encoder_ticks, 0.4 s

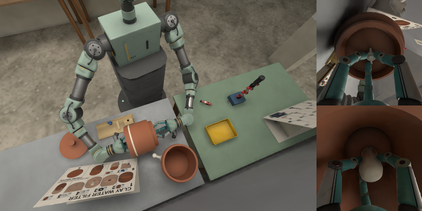R joints 43 51 -69 63 -36 89 48, 493 -229 96, 11 99 0, 23 -2 97, 42, tips 0 -27 145, 29 11 144, -28 -7 142. L joints 43 12 -57 61 -62 68 -46, 504 -122 96, -11 -99 0, 95 -10 31, 22, tips 0 21 146, 13 -7 147, -16 -13 146. Torso joints 330. Base. Camera 680 -217 1008, -33 21 -92, 48 88 3
2540,2627,1258,2766,1636,3055,2594,42,0,-27,145,29,11,144,-28,-7,142,2539,2185,1396,2738,1341,2823,1521,22,0,21,146,13,-7,147,-16,-13,146,330,0,0,2048

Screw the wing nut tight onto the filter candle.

2570,2636,1198,2780,1688,3038,2883,27,-1,-2,133,-8,-15,116,21,9,118,2526,2171,1429,2736,1296,2841,1181,0,0,15,144,6,-3,143,-9,-6,143,331,0,0,2048
